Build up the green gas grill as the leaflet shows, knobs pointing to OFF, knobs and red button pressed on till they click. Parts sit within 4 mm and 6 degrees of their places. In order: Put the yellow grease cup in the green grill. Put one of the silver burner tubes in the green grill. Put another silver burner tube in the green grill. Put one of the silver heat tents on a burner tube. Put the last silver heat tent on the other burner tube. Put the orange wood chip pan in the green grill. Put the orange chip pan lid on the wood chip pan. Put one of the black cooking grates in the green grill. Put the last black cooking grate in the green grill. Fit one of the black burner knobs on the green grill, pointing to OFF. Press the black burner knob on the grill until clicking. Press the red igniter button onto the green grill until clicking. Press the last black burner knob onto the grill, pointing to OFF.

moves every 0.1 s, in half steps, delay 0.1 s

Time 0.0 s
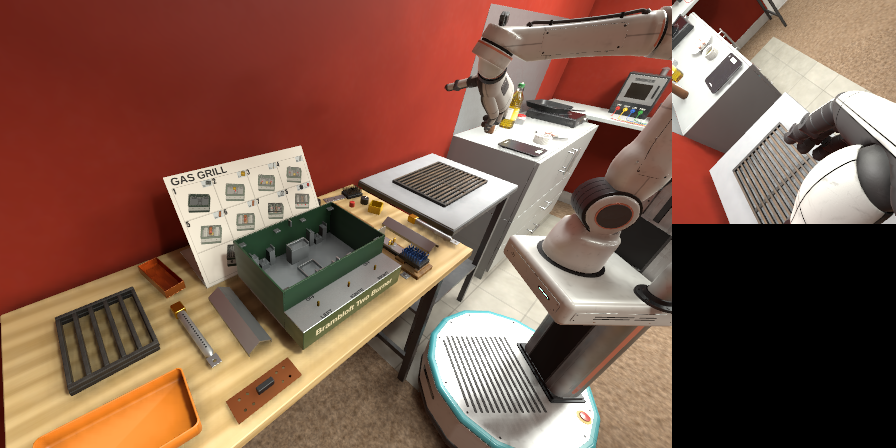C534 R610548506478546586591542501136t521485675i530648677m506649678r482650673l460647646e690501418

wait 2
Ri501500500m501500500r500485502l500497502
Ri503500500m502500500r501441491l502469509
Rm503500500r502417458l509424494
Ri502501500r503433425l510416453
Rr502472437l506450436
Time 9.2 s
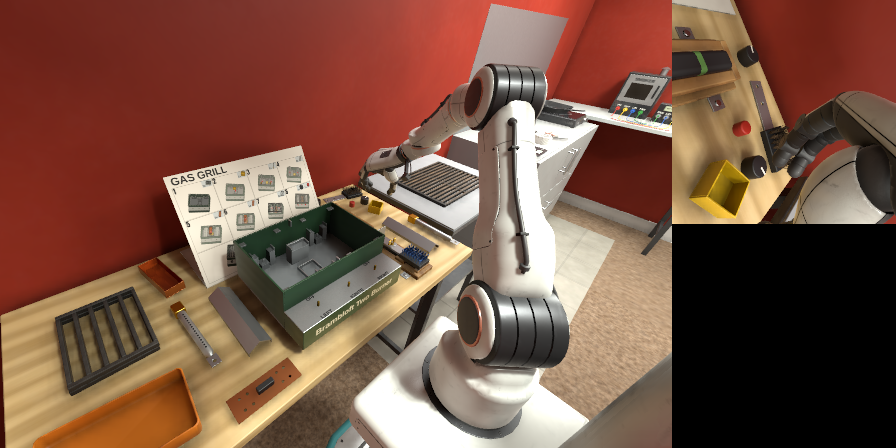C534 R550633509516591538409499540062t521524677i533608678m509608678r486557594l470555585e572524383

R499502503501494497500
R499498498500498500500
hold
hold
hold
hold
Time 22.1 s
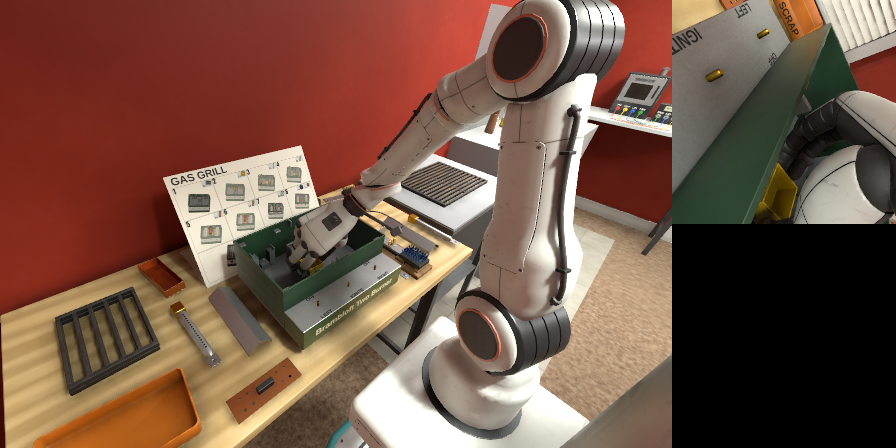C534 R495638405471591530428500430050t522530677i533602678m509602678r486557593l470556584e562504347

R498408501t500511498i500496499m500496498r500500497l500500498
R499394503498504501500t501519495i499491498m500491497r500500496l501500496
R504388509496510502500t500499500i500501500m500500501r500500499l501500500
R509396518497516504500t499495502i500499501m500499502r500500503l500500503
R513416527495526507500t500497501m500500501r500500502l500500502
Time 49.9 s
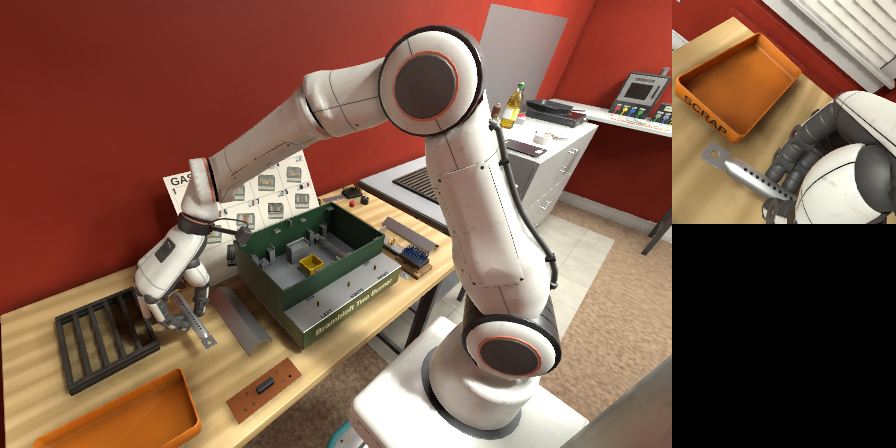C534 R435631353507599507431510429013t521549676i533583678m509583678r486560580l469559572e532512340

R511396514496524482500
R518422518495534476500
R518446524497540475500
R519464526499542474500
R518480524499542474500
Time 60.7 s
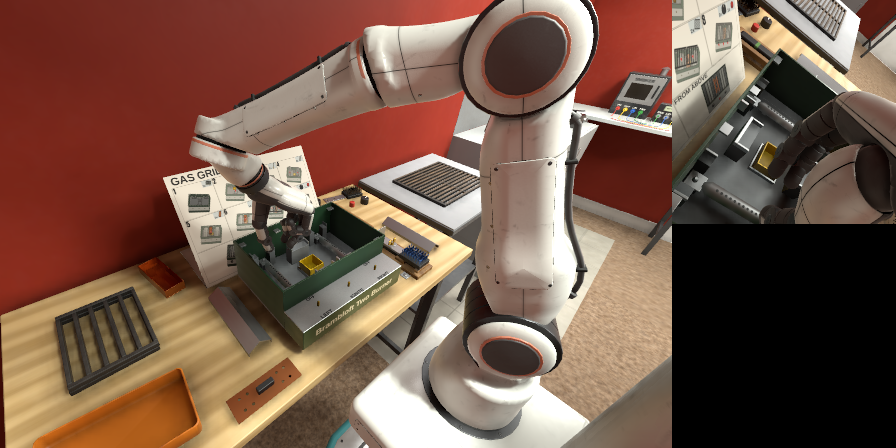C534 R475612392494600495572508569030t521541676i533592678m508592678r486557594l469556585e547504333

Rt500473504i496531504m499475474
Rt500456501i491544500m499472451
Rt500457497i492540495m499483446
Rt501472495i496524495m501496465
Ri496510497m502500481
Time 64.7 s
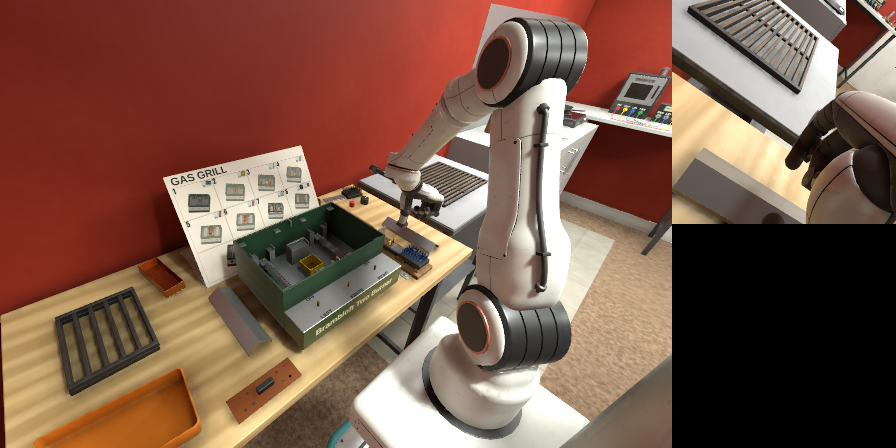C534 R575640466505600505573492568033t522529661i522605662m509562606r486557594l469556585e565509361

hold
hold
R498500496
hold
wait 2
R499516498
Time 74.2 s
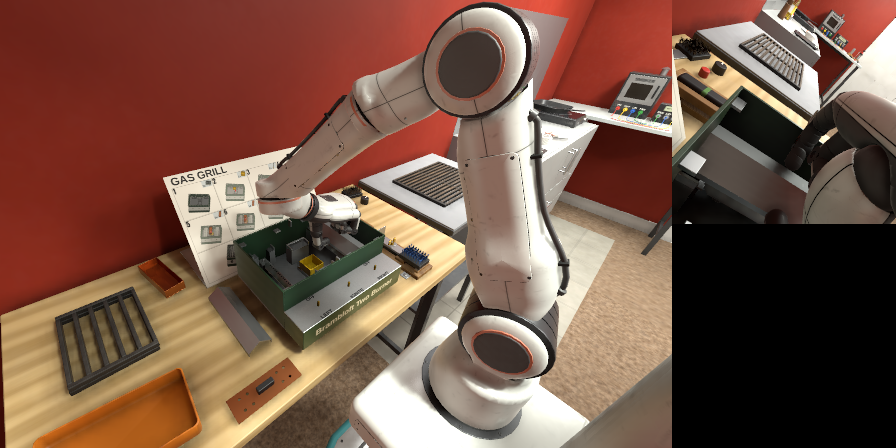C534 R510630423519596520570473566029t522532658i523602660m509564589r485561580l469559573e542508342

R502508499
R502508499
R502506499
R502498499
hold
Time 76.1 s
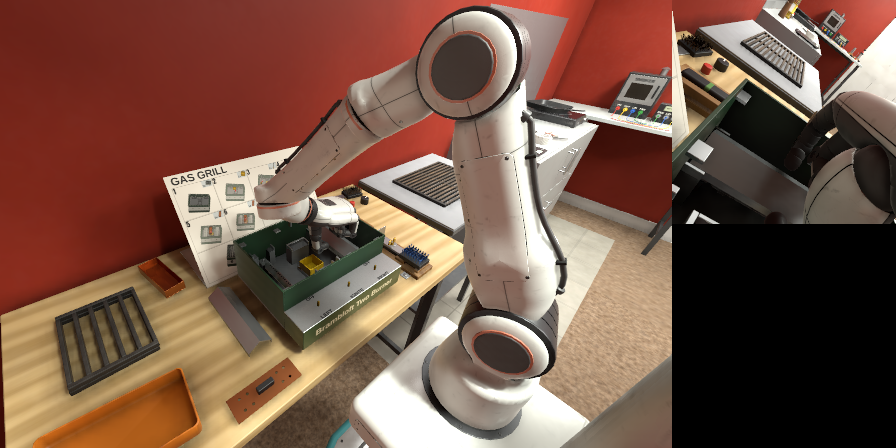C534 R509632422518596520571473566033t520530661i522604665m509564589r485561580l469559573e541509343

Rt499497504m500499508r501495506l501497508
Rt502499500i500501500m500500509r500498508l501499505
Rt502499500m500500508l501500503
Rm500499507r500501505l501500502
Rr500500503l501500502
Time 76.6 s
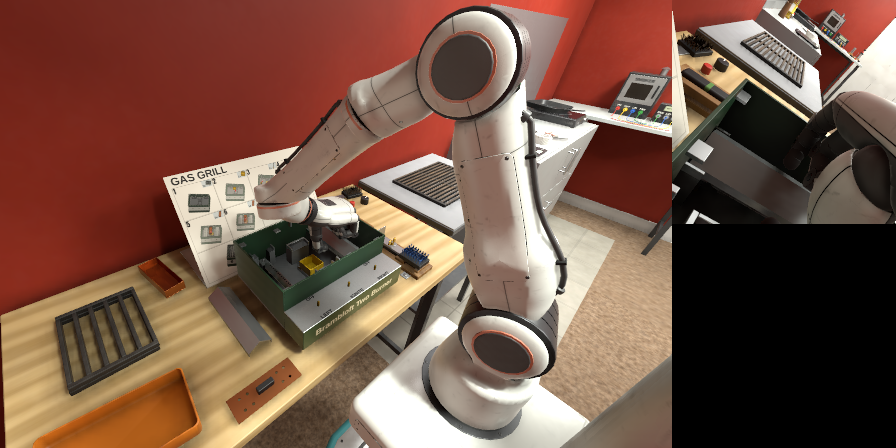C534 R509632422518596520570473566037t521526667i522607668m509562603r486557590l469556580e541509343

Rr500500503l500500502
Rl500500503
hold
R499496498t500498503i500503505
R498478496500498500500t500496508i500505509
R495460494499496498500t498497508i500504508
R486450485497488493500
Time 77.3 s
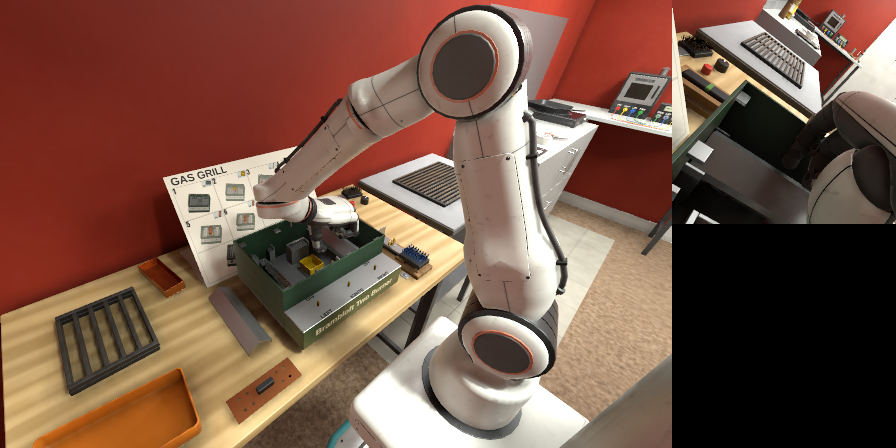C534 R509630422518596520570473566042t522523671i521611674m509561605r486557593l469556584e542508342

R474452475494480487500t500498502i500500501
R469462468495474485500t502498501
R466476465495472485500
R465484464495472485500
R465486464494472483500
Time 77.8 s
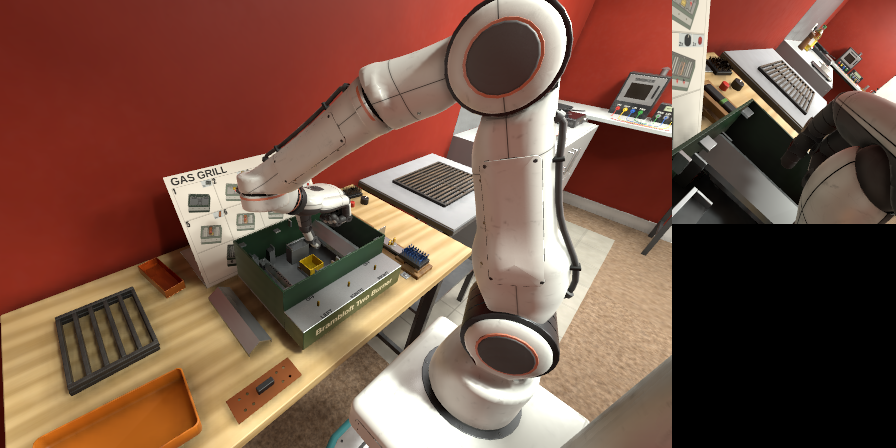C534 R502619415525595520553469579046t521520677i521613678m509561605r486557593l469556584e545505336

R465486464492472484500
R466486465493472486500
R466486465493472486500
R465488464492472484500
R465486464492470484500
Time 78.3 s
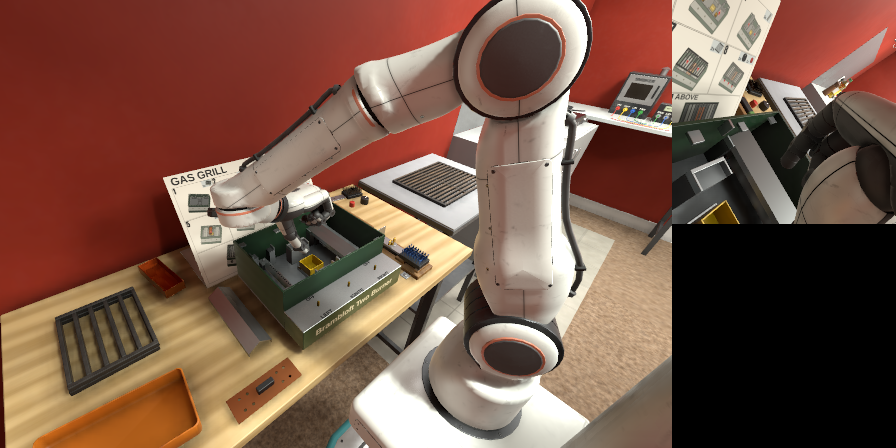C534 R492615405535591523524468591046t522520677i521613678m509561605r486557593l469556584e545505331

R467486465493472486500
R467486465493472486500
R465486464493472486500
R465486464493472486500
R467486465493472486500
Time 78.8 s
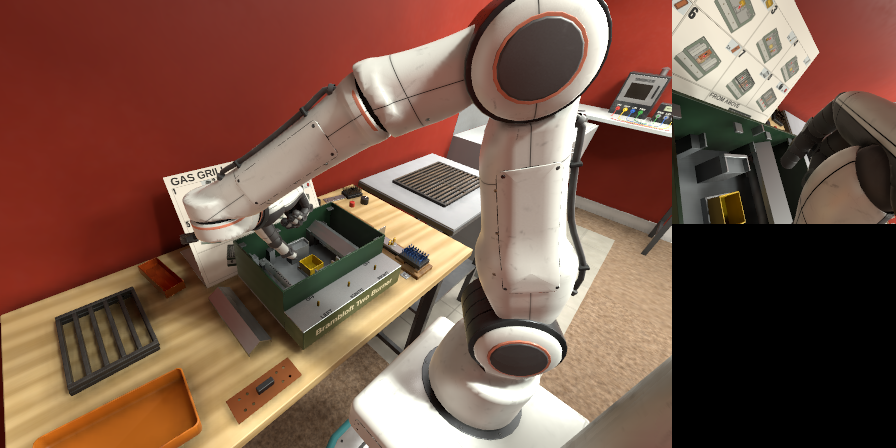C534 R482611395542586528493472596046t522520677i521613678m509561605r486557593l469556584e545504328

R467486463493470486500
R465486464493470486500
R467486465493472486500
R467488465492472484500
R467486465492472484500
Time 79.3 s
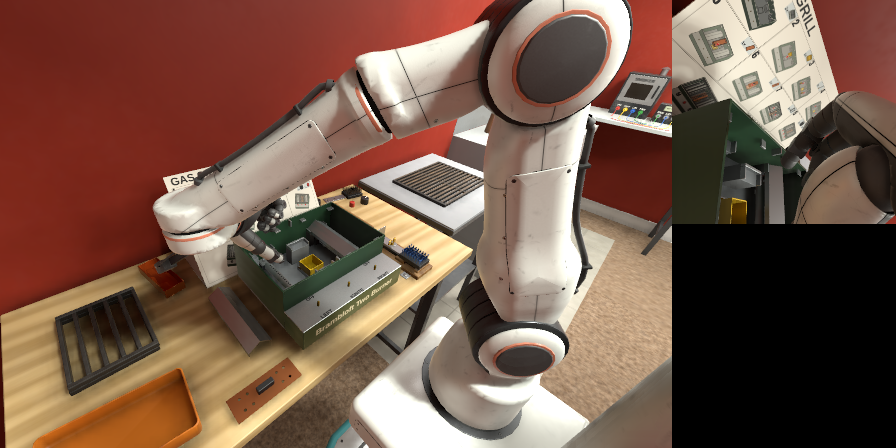C534 R472608386546581536463481591046t522520677i521613678m509561605r486557593l469556584e546504325

R467488465493472486500
R467494465493472486500
R470504466493474486500
R472528469494478487500
R479554475496482491500
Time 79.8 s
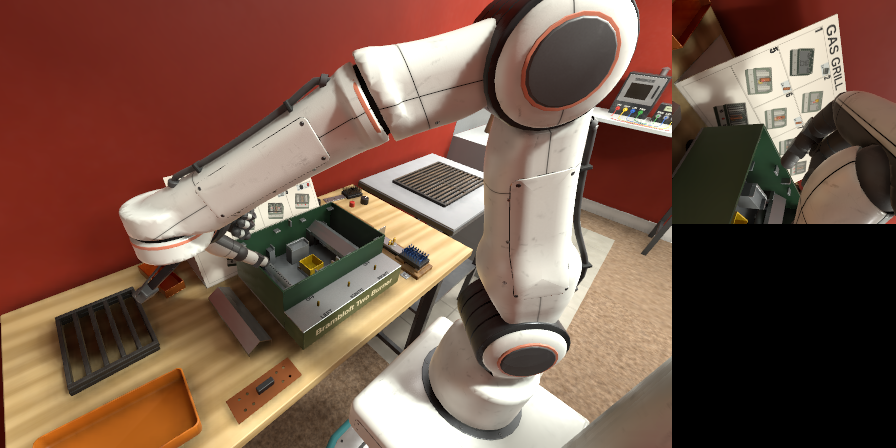C534 R462606376548576544438494578046t522520677i521613678m509561605r486557593l469556584e545504323

R489578487496488495500
R498592496
R503592501
R503580501
R503558501
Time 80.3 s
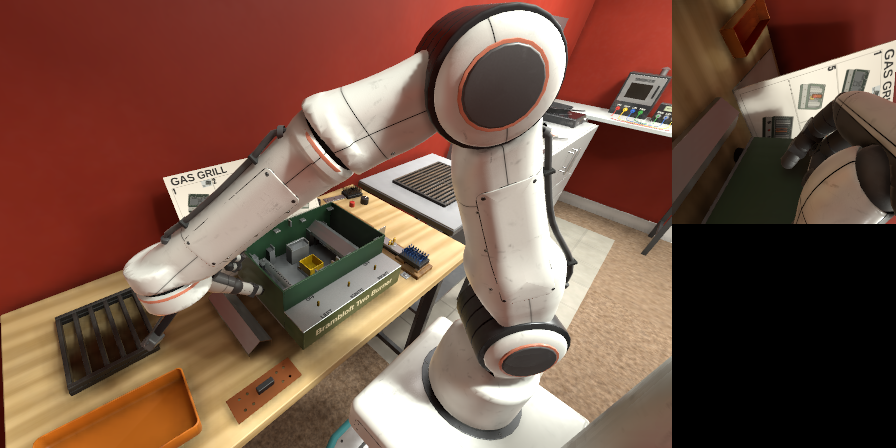C534 R459627373549574547431500572046t522520677i521613678m509561605r486557593l469556584e533509322

R504540500
R504520500
hold
hold
hold
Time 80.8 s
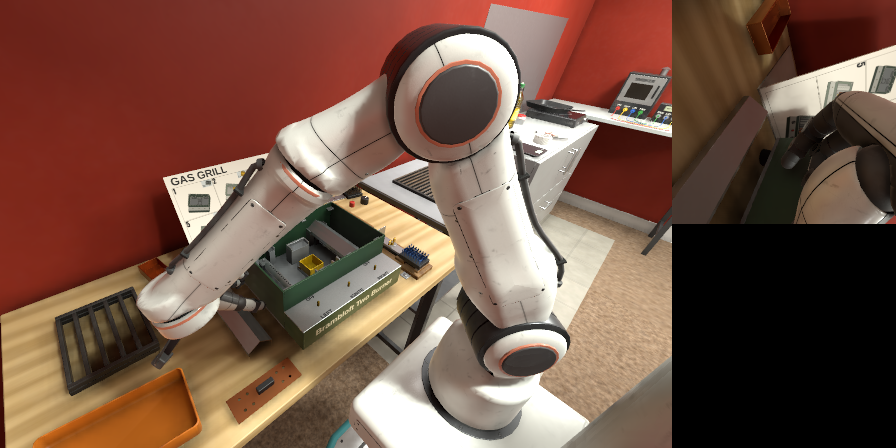C534 R459637373548574546431499572046t522520677i521613678m509561605r486557593l469556584e527512322

R504516503
R504536505
R504542505
R502536504
R501532502
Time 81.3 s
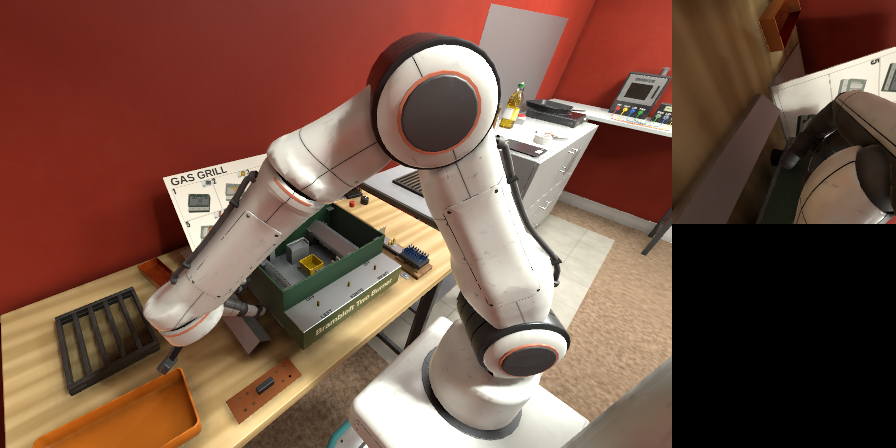C534 R459643373548574546431500572046t522520677i521613678m509561605r486557593l469556584e523515322

R499530498
R493520490
R485508483
R481500478
R481498478
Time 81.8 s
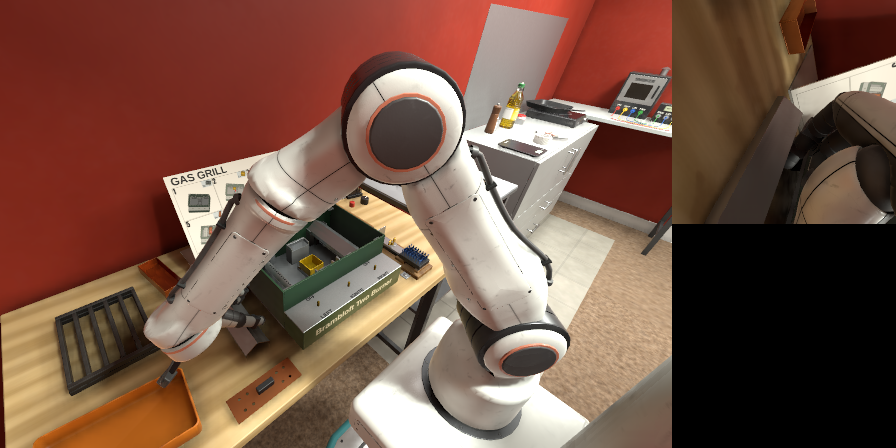C534 R457650371548574546431499572046t521520677i521613678m509561605r486557593l469556584e518519321

R482496482
R486492485
R495484494
R503474501
R506466504
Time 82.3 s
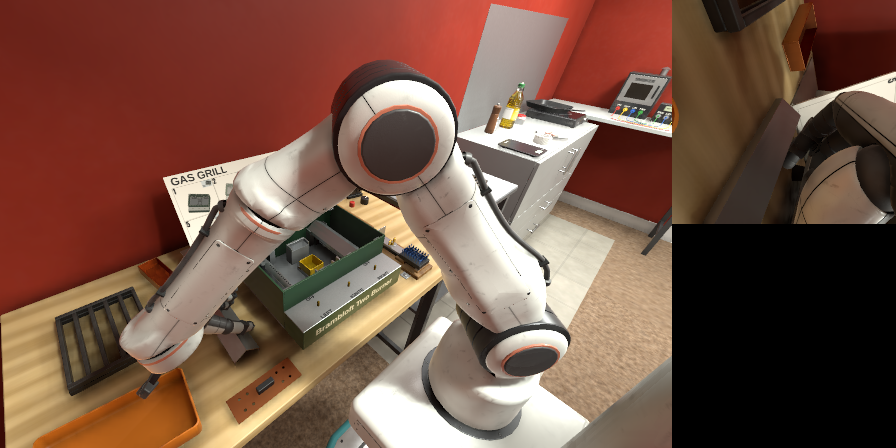C534 R453648367548574546431499572046t521520677i521613678m509561605r486557593l469556584e517520319

R504468503
R503480501
hold
hold
hold
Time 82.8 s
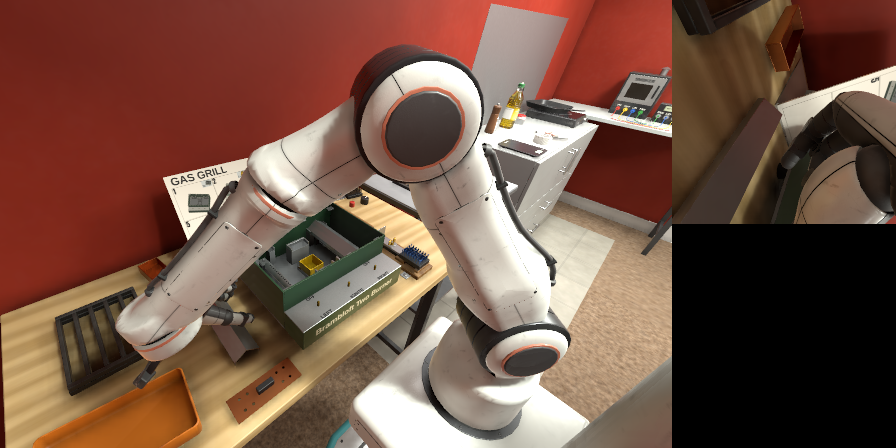C534 R453642367548575546431499572046t522520677i521613678m509561605r486557593l469556584e521517320

R500494500502508504500t500503496i500495491
R500490500502516508500t500505491
R498488501502522513500i500496491
R498484501503528516500t499501496i500497492
R497482499503532516500t500503492
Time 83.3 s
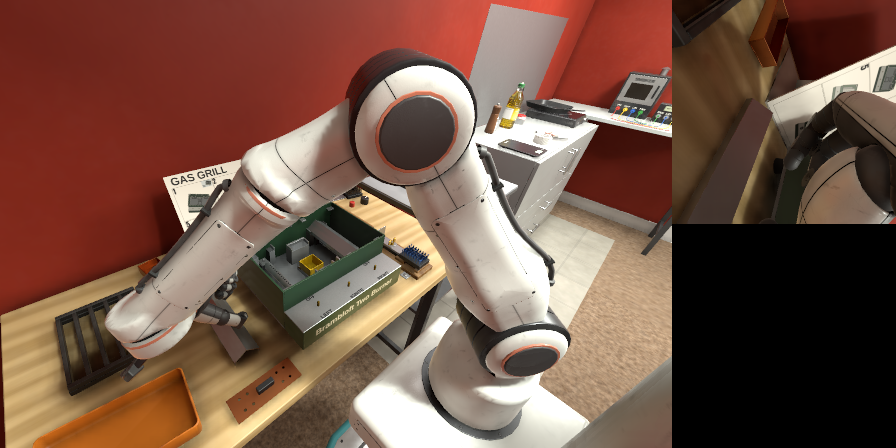C534 R453640367548578541442494581037t522525668i522606667m509561605r486557593l469556584e520518320

R497484499502532517500t503515488i503488491
R497484499502532517500t502508488i502495493
R498484501503532516500t499498500i499504502
R497484499503530516500t498492504
R499484498502530514500
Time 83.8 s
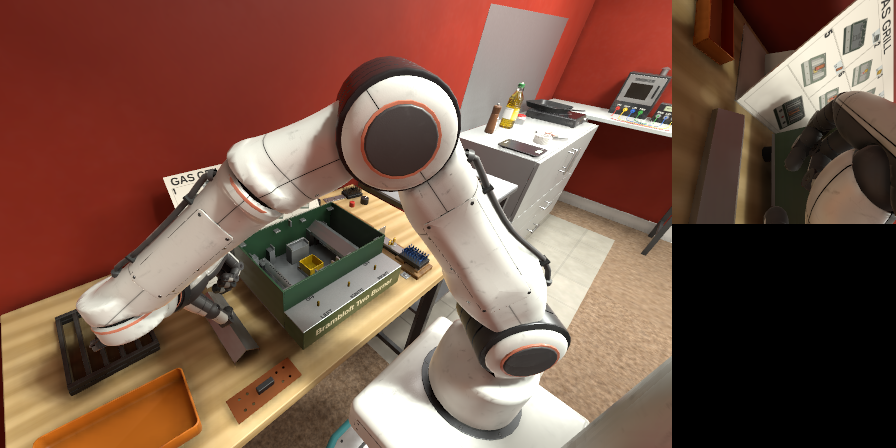C534 R451637366545585528471484594029t522531659i522603661m509561605r486557593l469556584e517519320

R499482498503532516500
R500482500502532517500t499500501
R500484500502532517500t499500500
R500484500503532516500t501500500
R499484498502532514500t501500500
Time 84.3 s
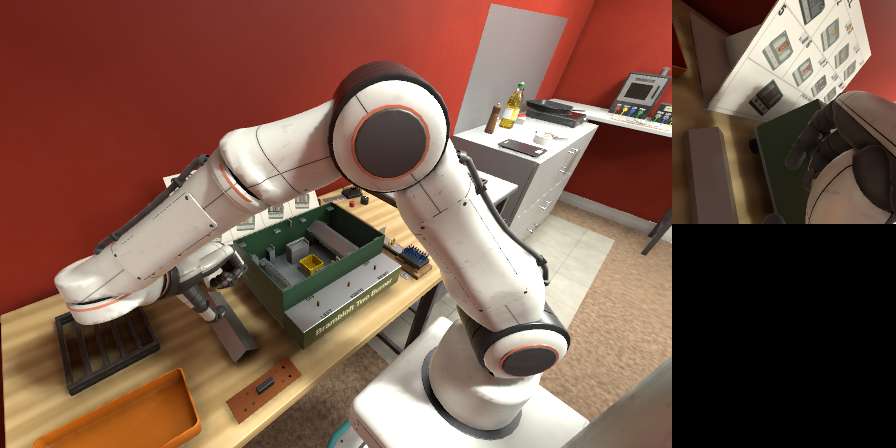C534 R450633365537591518504480598033t521528661i522605663m509561605r486557593l469556584e516521321

R499482498501530515500
R500482500502530517500
R502484499502532517500
R501486497502532517500
R501488497502532517500
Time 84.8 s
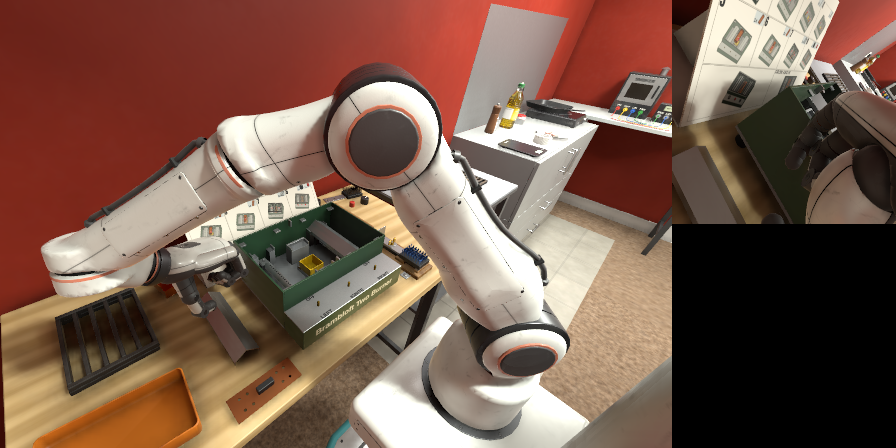C534 R449629365526596510536481591033t522528662i522605663m509561605r486557593l469556584e515521323

R501490497502532517500
R501496497502532517500
R501506497503530516500
R502518499502530514500
R502536499502528513500
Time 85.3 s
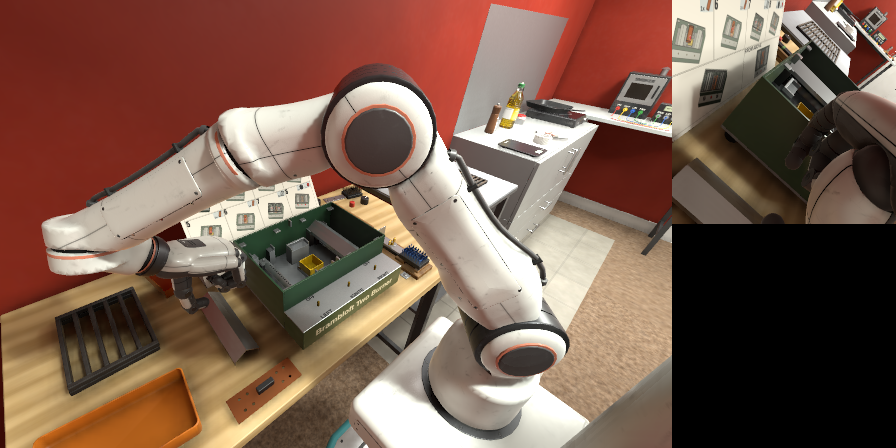C534 R448629364512599506564487576033t522528662i522605663m509561605r486557593l469556584e515522325

R502550499501522511500
R502550499499512507500
R502536499
R502516499
hold
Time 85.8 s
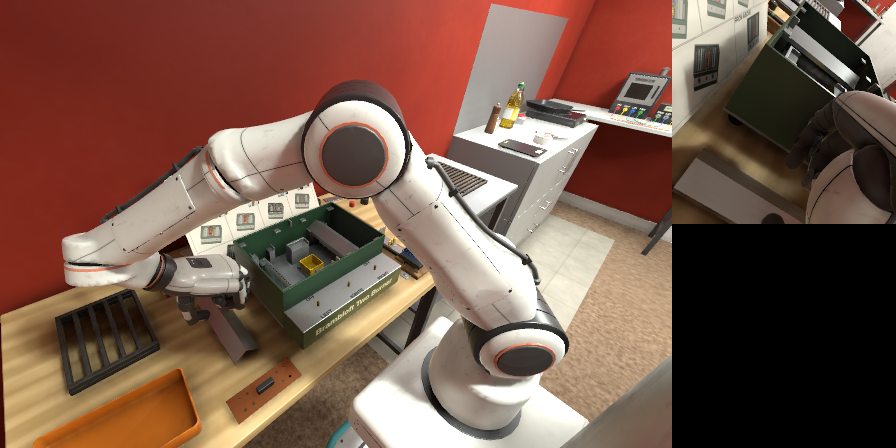C534 R447640363507600506575491566033t522528662i522605663m509561605r486557593l469556584e510526327

R504498500
hold
R503502501
R502516499501500502500
R502532499
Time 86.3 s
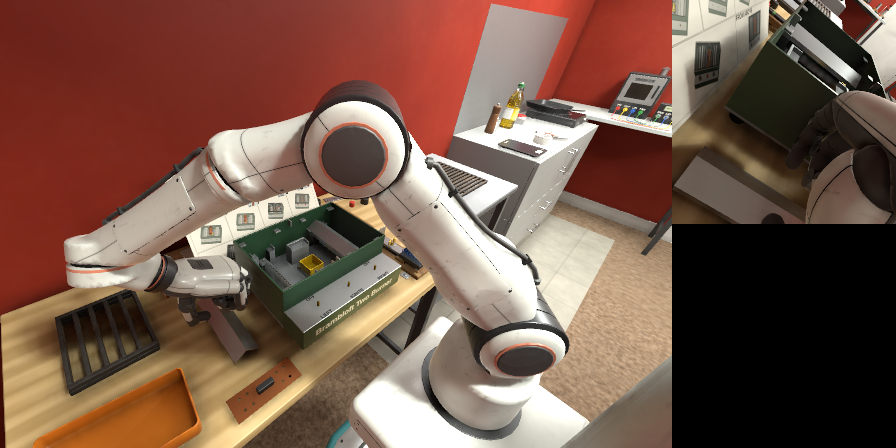C534 R447641363506600505574492566033t522528662i522605663m509561605r486557593l469556584e510526327

R504536498
R503532501
R503530501
R503530501
R504528498
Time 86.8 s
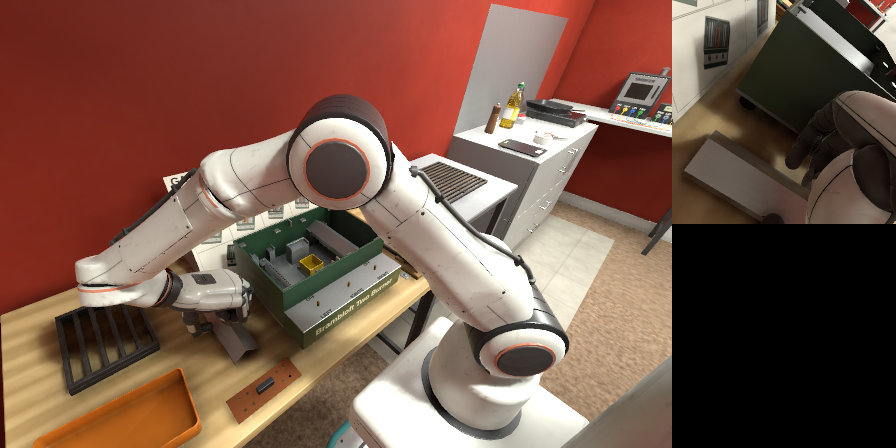C534 R447651363506600506574492566033t522528662i522605663m509561605r486557593l469556584e506530327

R504524498t500501499i501497495
R504520500t500499500i501497496
R505520502t501503501i501495501m500500499r500500499l501500499
Rm500500497r500500497l501500497
R508516503m500500496r500500496
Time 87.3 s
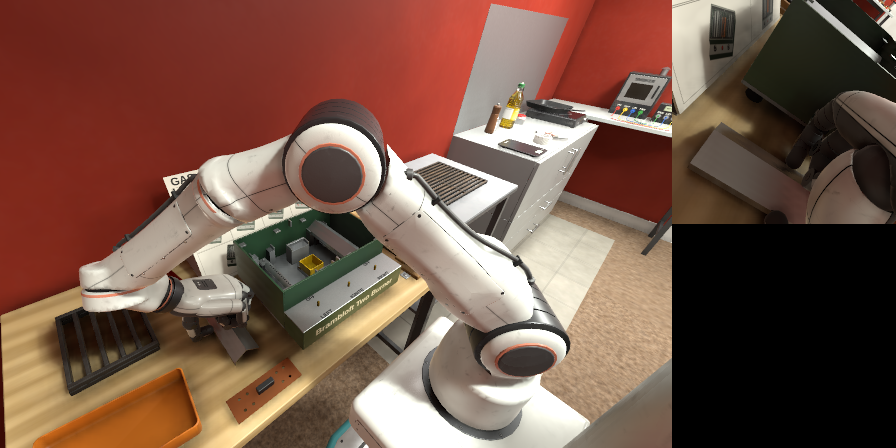C534 R446654363504600505575493566030t521530658i523603661m509561605r486557593l470556584e505531327

Rm500500496l500500497
Ri500497500r500501498
R507518501
hold
R507514501
R507510501
R507506501
R507500501
R507494501
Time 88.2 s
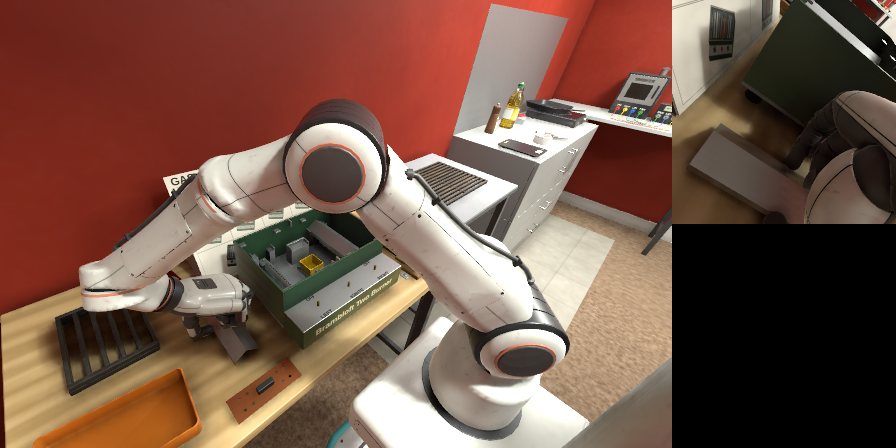C534 R447654363505600505574493566031t521530660i522603662m509562600r486558589l470556580e505531327

R505492502t500504499i500497499m500500499r500500499l501501499
R503492501t500504498
hold
Rt500503499i500497499m500500499
Ri501496498m500501498r499500499l500500499
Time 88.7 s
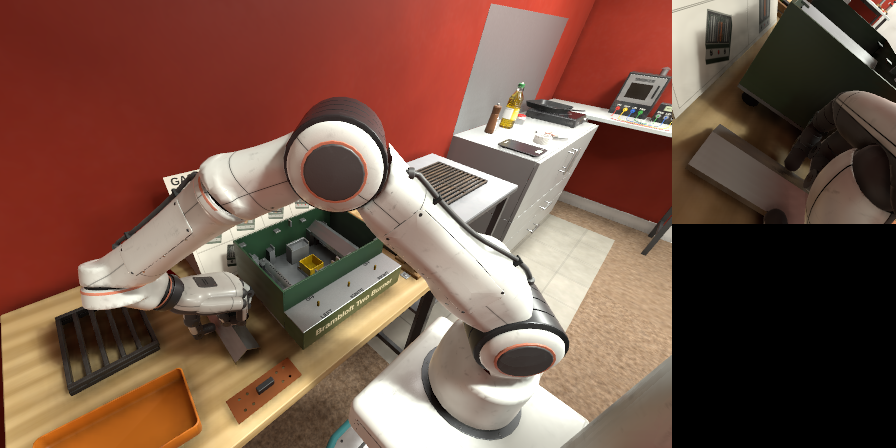C534 R447652363506600506574492566028t522533659i522602662m509562599r486558588l470557579e506530327

R503496501t500503499i501495498r499501498
R503488501t501504499m500500498r500501498l500500498
R502476499t501506498i501495498m500500498r500501498
R502456499i501494498m500500498r500501498l500501498
R502438499t500507497i501493497m500500498r500501498
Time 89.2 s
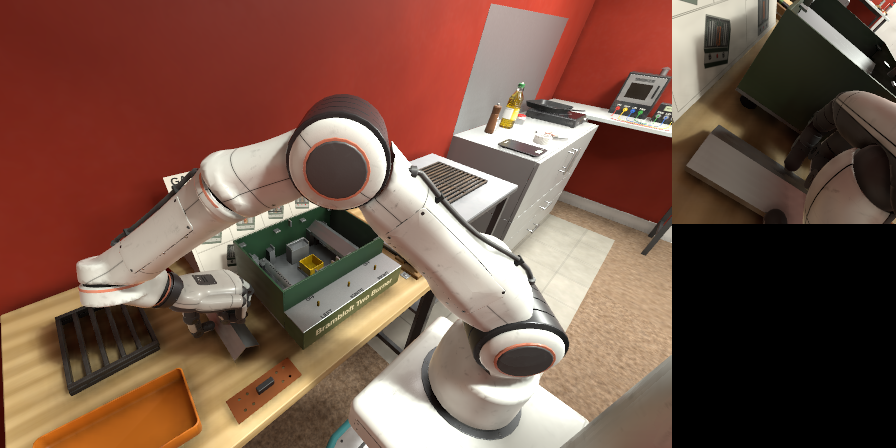C534 R447650363506600506574492566028t522532659i523601661m509562596r486559586l469557578e507529327

R503420501t500508497i501492497m500500498r500501498l501501498
R501406502500498500500t500509497m500501498r500500498
R500392509502490499500i501491497m500501498
R499388516504482500500t500510497i501490496m500501498r499501498l500500499
R500398527507470501500
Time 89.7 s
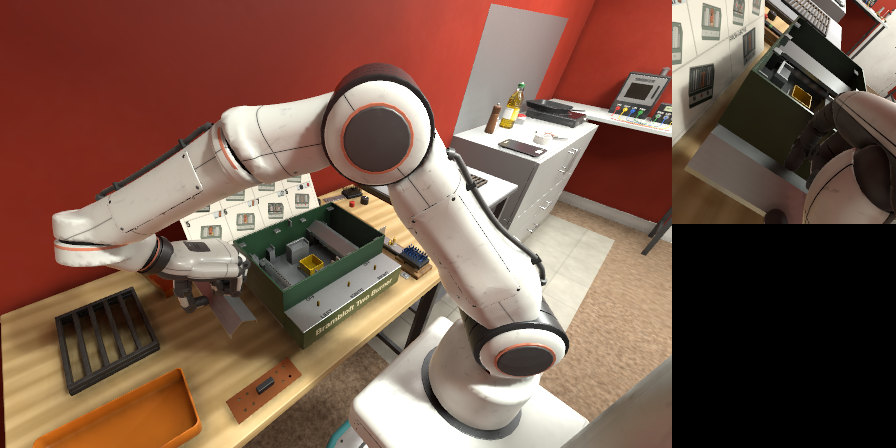C534 R447627364505600506572492569029t522532658i523601661m509563593r486559583l470558575e516520326

R500422538509460500500t501512496i502489496m500500498r500501498l500501498
R498448543509454500500
R497468544511452499500
R496484542511452499500m500501499r499501498
R495492540510450502500
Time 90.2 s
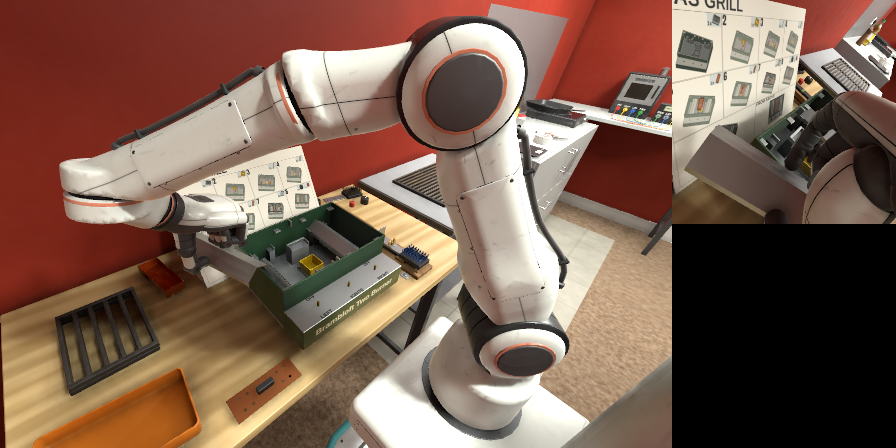C534 R446608375501599514542487590029t522532658i523601661m509563591r486560581l469559573e531510325

R497496539508450503500
R498496537508450503500
R498496537508450503500
R499496534506450504500
R498494532504448505500
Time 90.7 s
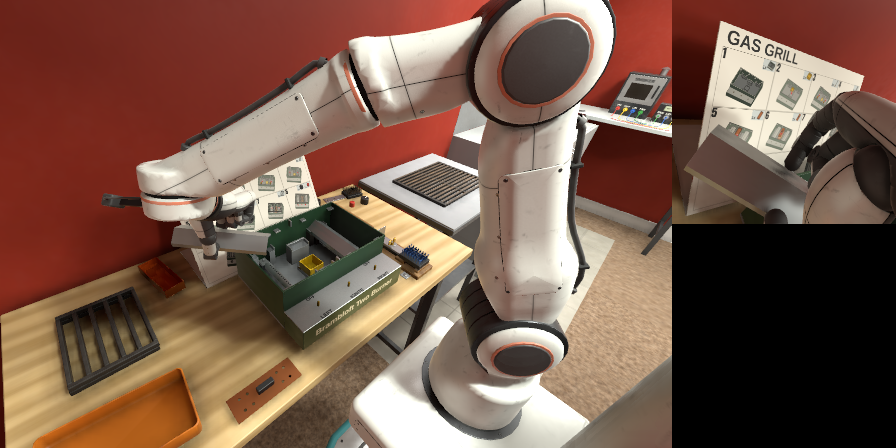C534 R444607385493598520496480598029t522532658i523601661m509564590r485561580l469559573e546504326

R500494529504450505500
R503494525504450505500
R506496522504450505500
R509496518503450505500
R511496514503450505500
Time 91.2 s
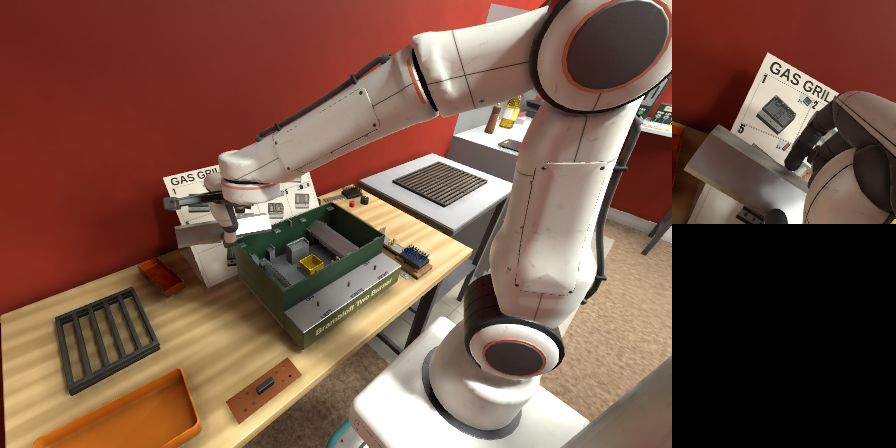C534 R443606393482597518451476584029t522532658i523601661m509564590r485561580l469559573e560501327

R516494510503450505500
R519494507503452505500
R520492506502454504500
R523494502502456504500
R529494500501456502500
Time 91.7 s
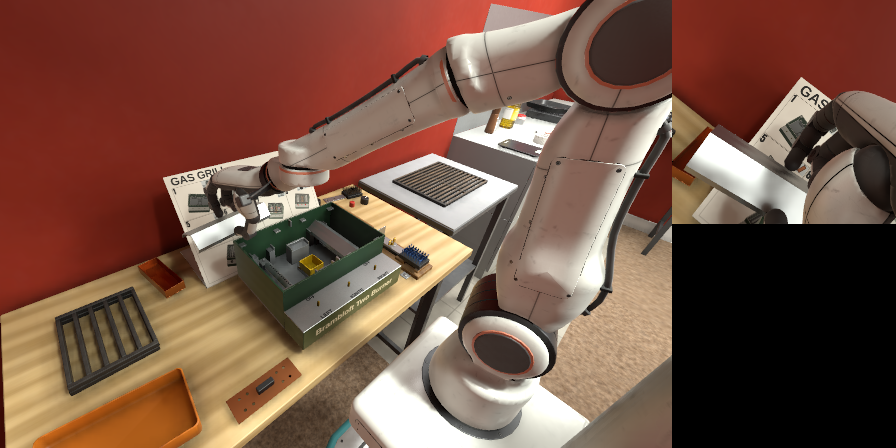C534 R446605395473596510420471552029t522532658i523601661m509564590r485561580l469559573e566500326

R528494498501456502500
R531496496501454502500
R536496496501454502500
R539496494500454500500
R541498494499452498500
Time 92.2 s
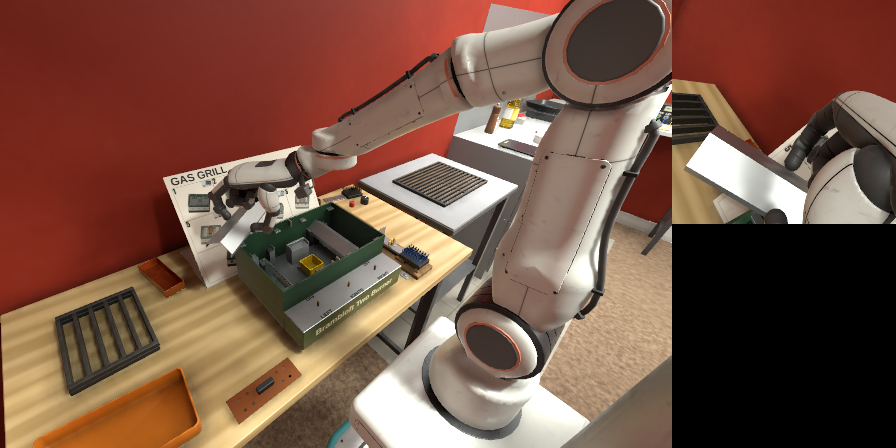C534 R454603394469595501406469513029t522532658i523601661m509564590r485561580l469559573e566500329

R541496494499452498500
R541496494500454500500
R542498491500452500500
R542502491501452497500
R544508494502452495500
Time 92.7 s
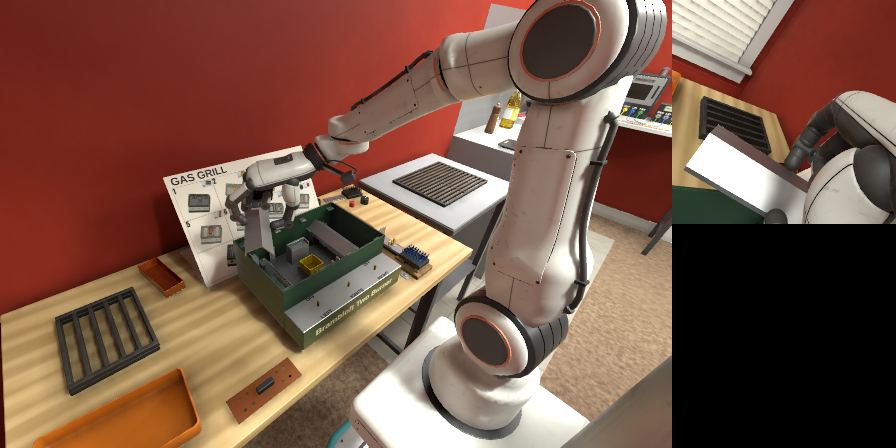C534 R465603391471595490410470470029t522532658i523601661m509564590r485561580l469559573e562502338

R545514496500454496500
R541524498501460497500
R532532498499468498500
R521534499499480498500
R509530500499490498500
